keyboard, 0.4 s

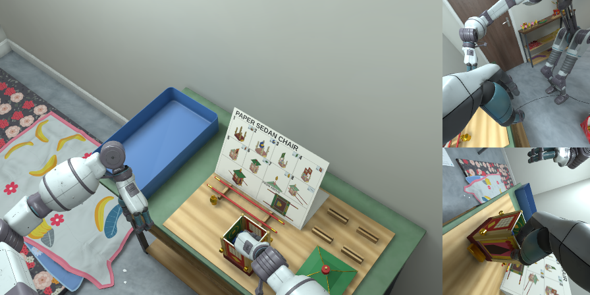R -3 1602 788, 33 81 48, -82 -1 58, 0, tips 21 47 153, 30 68 155, 6 67 154. L -414 1545 857, -12 98 -17, -72 4 70, 40, tips 22 -28 153, 30 -88 154, 6 -88 155. Base. Camera 1761, -6 80 60, 100 8 0

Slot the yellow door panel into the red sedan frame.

R> f5 z7 thumb 0 -7 1 index 0 6 1 middle 0 6 1
